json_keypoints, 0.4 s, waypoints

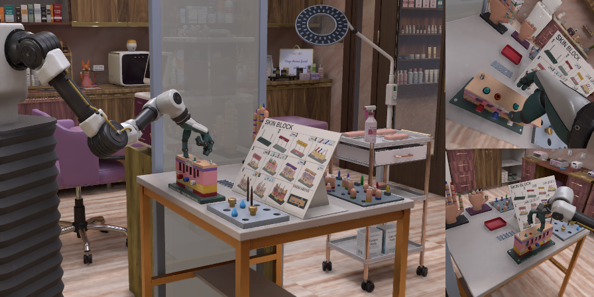R 488 -461 154, 2 -1 -100, 80 -59 2, 62, tips 15 8 125, 23 85 126, 6 85 126, -10 40 65, -22 40 57. Base. Camera -1438 -1453 588, 89 41 -19, 42 -91 0
{"arm": {"points": [486.2, -460.3, 274.3, 455.2, -437.0, 153.6, 521.0, -485.5, 155.0], "thumb": [14.6, 7.9, 124.5], "index": [23.5, 84.6, 125.6], "middle": [6.2, 84.7, 125.6], "ring": [-9.9, 40.2, 65.1], "little": [-22.0, 39.6, 56.8]}, "base": [0.0, 0.0, 0.000]}

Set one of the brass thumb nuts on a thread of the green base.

{"arm": {"points": [435.1, -536.2, 275.8, 417.4, -514.6, 155.4, 455.3, -560.3, 156.3], "thumb": [14.7, 20.6, 124.6], "index": [23.5, 73.6, 125.6], "middle": [6.2, 72.7, 125.7], "ring": [-9.9, 40.2, 65.6], "little": [-21.6, 38.6, 59.2]}}
